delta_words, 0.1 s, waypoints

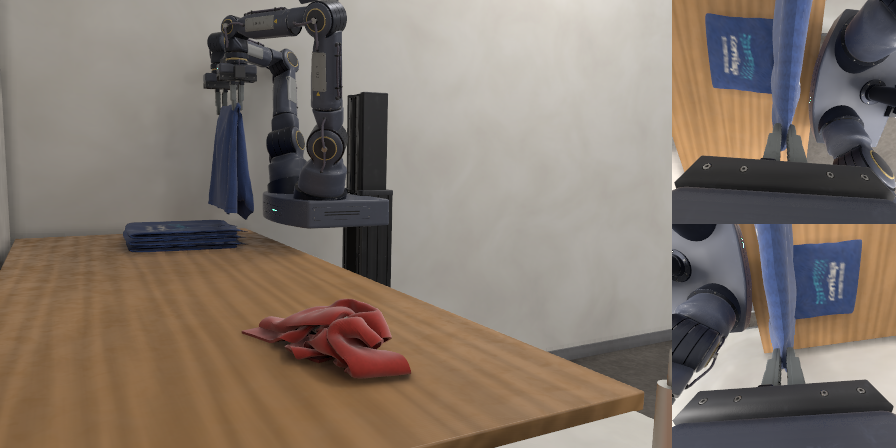R -386 -139 1974, -1 100 0, -93 0 -38, 7. L -296 -138 1755, 0 100 0, 93 0 38, 7. Base. Camera 1086, 0 12 99, 100 -1 0

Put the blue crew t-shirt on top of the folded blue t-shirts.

R right 27 down 14 away 11 cw 1 L right 27 down 14 away 12 cw 1 close 1 B500500500
